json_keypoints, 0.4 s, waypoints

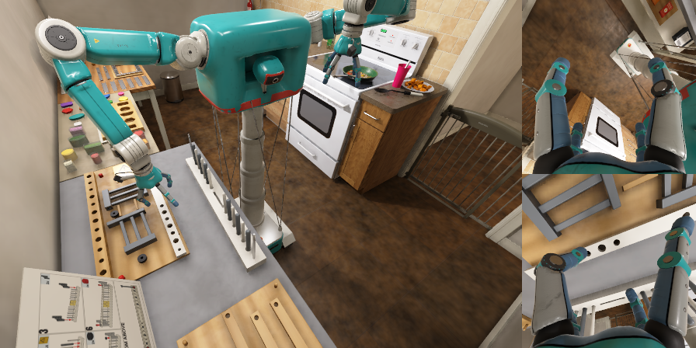R 200 -517 123, -4 11 -99, -37 92 12, 81, tips 0 -47 123, 94 0 110, 0 47 123, -93 0 111. L 329 151 446, 0 0 -100, 0 -100 0, 126, tips 0 73 123, 73 0 123, 0 -73 123, -73 0 123. Base. Camera 858 -546 764, -59 42 -69, 56 83 3
{"right": {"points": [205.1, -530.1, 242.4, 219.2, -563.5, 117.4, 181.7, -470.7, 129.0], "thumb": [0.0, -47.3, 123.3], "index": [94.3, 0.0, 110.3], "middle": [0.0, 46.9, 123.2], "ring": [-93.0, 0.0, 111.4]}, "left": {"points": [329.6, 150.4, 565.7, 329.5, 77.5, 445.6, 329.2, 223.6, 445.8], "thumb": [0.0, 72.7, 123.1], "index": [72.8, 0.0, 123.1], "middle": [0.0, -72.8, 123.1], "ring": [-72.8, 0.0, 123.1]}, "base": [0.0, 0.0, 0.000]}

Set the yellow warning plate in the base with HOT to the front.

{"right": {"points": [62.2, -574.5, 216.6, 68.9, -612.8, 92.2, 48.9, -513.9, 102.0], "thumb": [0.0, -47.4, 123.3], "index": [96.4, 0.0, 108.2], "middle": [0.0, 47.6, 123.2], "ring": [-94.1, 0.0, 110.1]}, "left": {"points": [329.6, 150.7, 565.6, 329.7, 77.7, 445.6, 329.4, 223.8, 445.7]}}
